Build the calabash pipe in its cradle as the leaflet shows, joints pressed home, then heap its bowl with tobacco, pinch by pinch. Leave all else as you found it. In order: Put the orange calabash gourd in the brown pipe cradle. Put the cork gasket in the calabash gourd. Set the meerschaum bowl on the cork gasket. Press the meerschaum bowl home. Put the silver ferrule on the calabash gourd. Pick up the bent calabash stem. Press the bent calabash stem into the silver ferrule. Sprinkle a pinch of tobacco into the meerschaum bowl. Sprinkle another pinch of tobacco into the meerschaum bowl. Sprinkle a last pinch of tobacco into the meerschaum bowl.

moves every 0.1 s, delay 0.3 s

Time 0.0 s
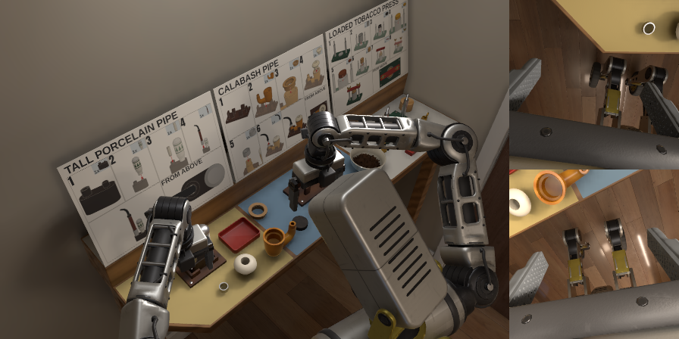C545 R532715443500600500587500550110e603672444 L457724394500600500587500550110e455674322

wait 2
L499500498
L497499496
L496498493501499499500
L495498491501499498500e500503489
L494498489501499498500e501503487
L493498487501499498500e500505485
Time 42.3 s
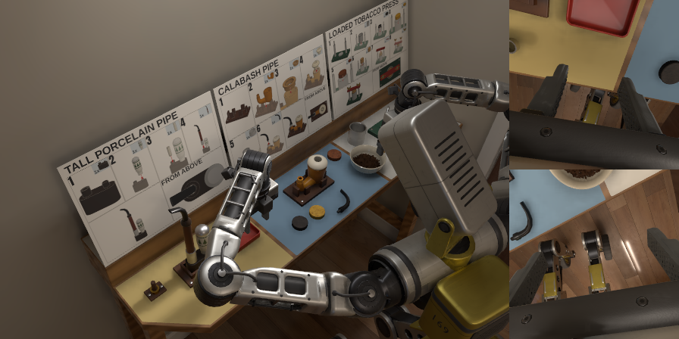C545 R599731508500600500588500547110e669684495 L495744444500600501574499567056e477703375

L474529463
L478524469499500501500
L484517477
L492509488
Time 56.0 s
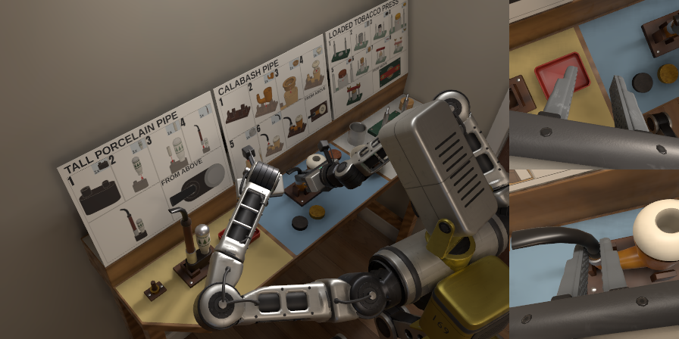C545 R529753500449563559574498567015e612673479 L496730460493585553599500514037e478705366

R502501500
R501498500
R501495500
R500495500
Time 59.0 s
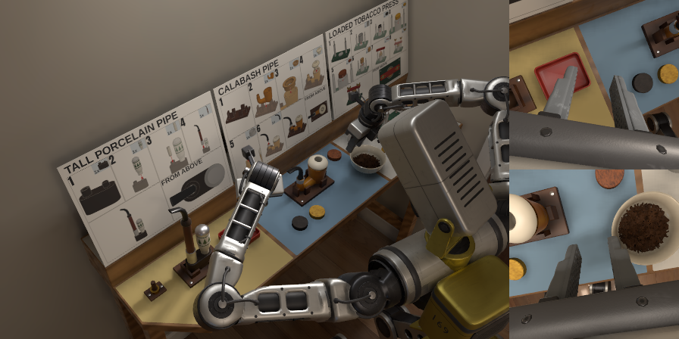C545 R573742521486598516574500567031e649677494 L496730460493585553599500514037e478706366

R504500504
R500500501
hold
hold
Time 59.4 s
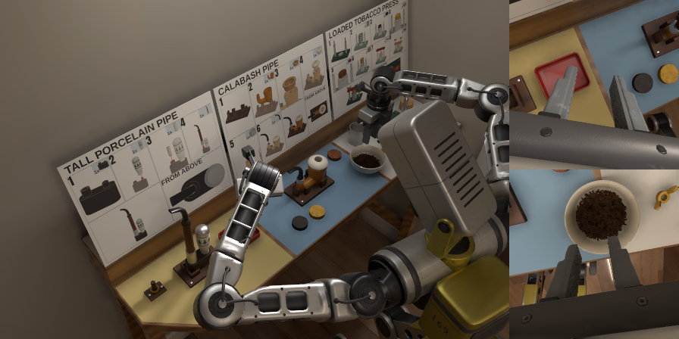C545 R585743530500600499574500567031e650685499 L496730460493585553599500514037e478706366

hold
R499511500
R499524500501500500497
R500538501
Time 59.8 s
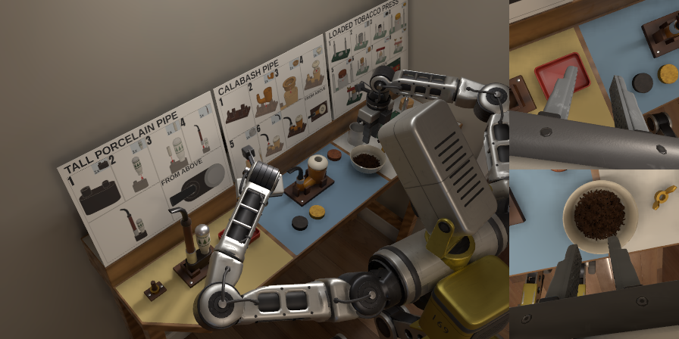C545 R585743530500600500574500567031e650685499 L496730460493585553599500514037e478705366

R500544501
R500544500500500501500
R499539500e501522508
R499529500
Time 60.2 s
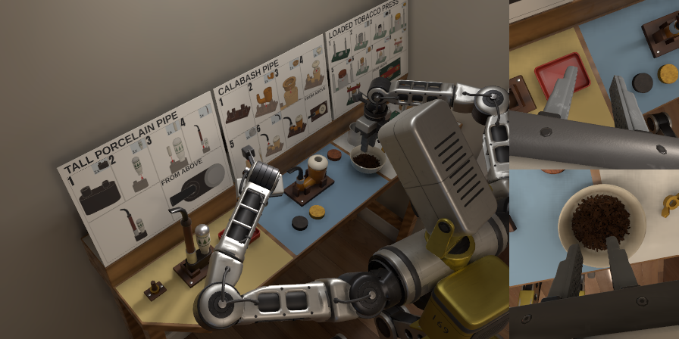C545 R585755530501600500574499567028e650688501 L496730460493585553599500514037e478705366

R500520500
R500510500
hold
hold
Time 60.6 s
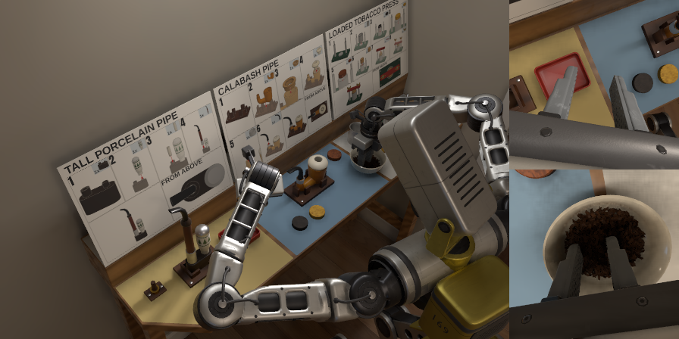C545 R585770530500600500574500567028e650697504 L496730460493585553599500514037e478706366

R501503500500500499481
hold
hold
hold
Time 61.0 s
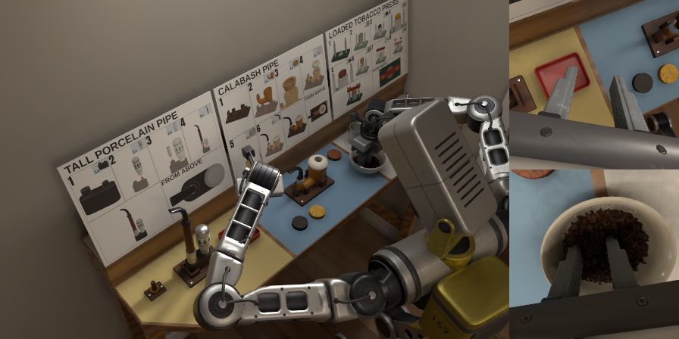C545 R584771530499600500574500568025e650698504 L496730460493585553599500514037e478705366

R500498500
R500490501
R500480500
R499469501
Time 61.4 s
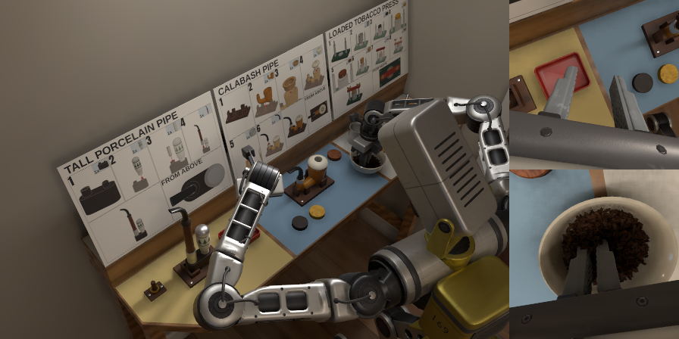C545 R585771530500600500574500568007e649698504 L496730460493585553599500514037e478706366

R498462501
R498457502
R498456502e497482493
R498464502e496484493
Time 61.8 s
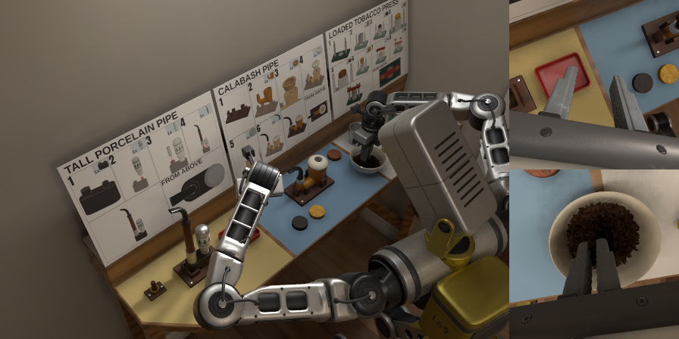C545 R584761530500600500574500567007e650695503 L496730460493585553599500514037e478706366

R498475501
R500487501
R500495500
hold
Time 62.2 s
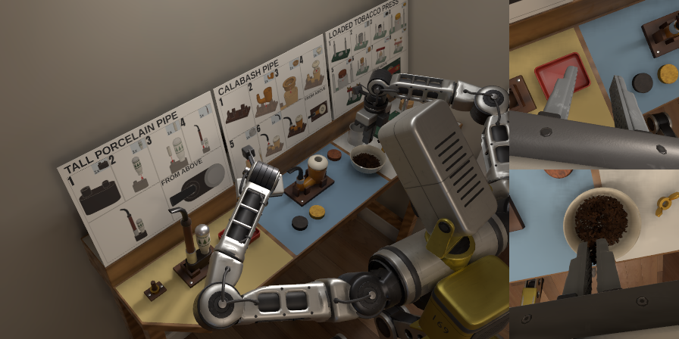C545 R584745531500600501574499568007e649688500 L496730460493585553599500514037e478705366

R500501500
hold
hold
hold
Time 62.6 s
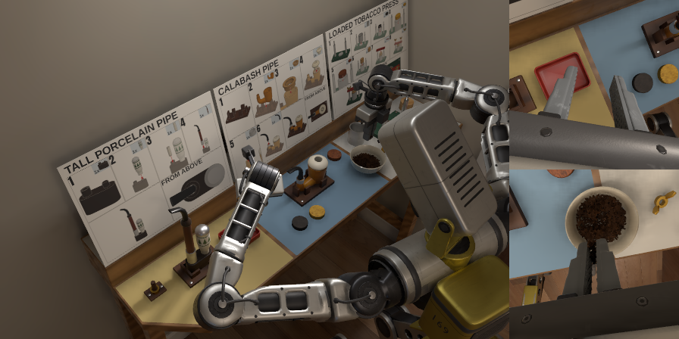C545 R584742531500600500574500567007e649687500 L496730460493585553599500514037e478705366

R500501500
hold
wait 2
R490500495
R479499490
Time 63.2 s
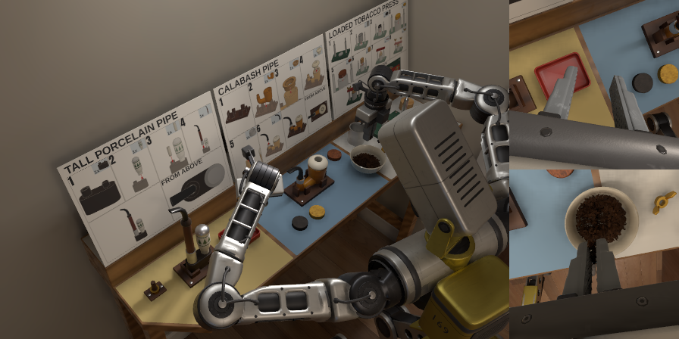C545 R584743531500600500574499567007e649687500 L496730460493585553599500514037e478705366

R470499486
R466499485
R464499483500500501500
R464499483e469498493
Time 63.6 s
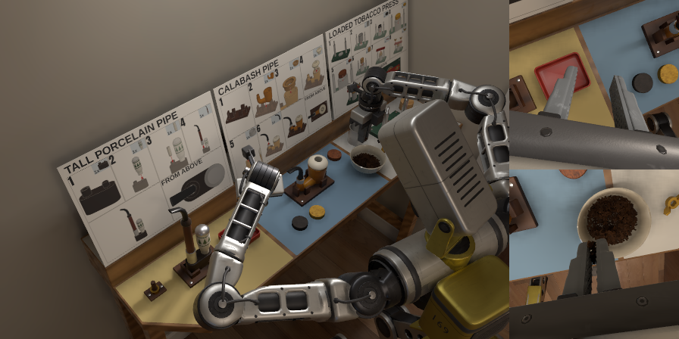C545 R578743528500600500574499567007e645687500 L496730460493585553599500514037e478705366

R464498483
R464498483
R464499483
R466500484
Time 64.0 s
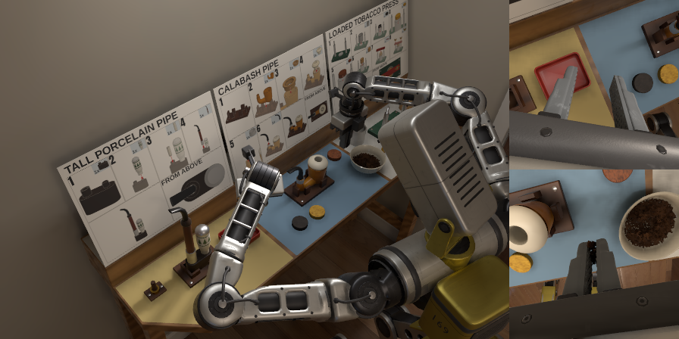C545 R562742521500600500574500568007e632687498 L496730460493585553599500514037e478706366

R473504488
R481508492
R490512496
R496513499500500501507
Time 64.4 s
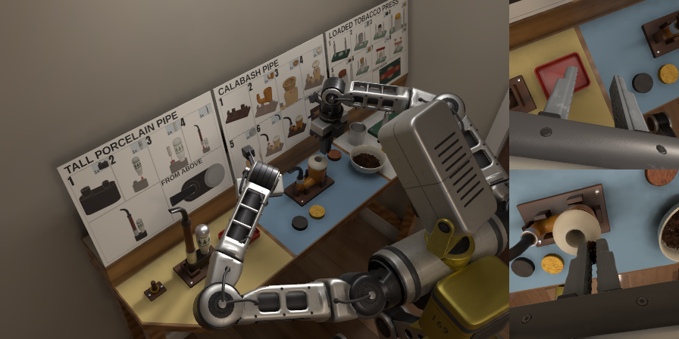C545 R547742514500600500574500568007e618688493 L496730460493585553599500514037e478706366

R500508500
R501503500
hold
hold
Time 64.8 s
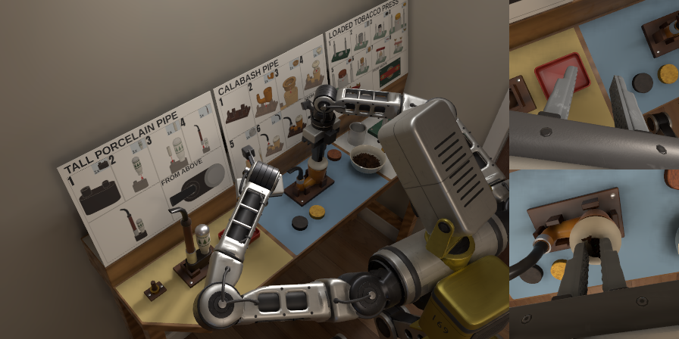C545 R543747513499600500574500567014e613691492 L496730460493585553599500514037e478706366

hold
hold
hold
R500499500
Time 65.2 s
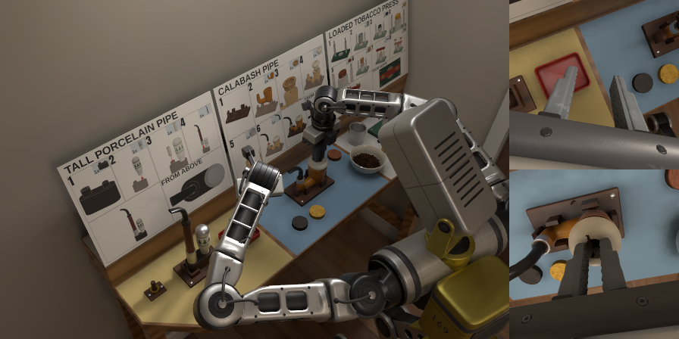C545 R544747513499600500574501567014e613691493 L496730460493585553599500514037e478706366

hold
hold
hold
hold
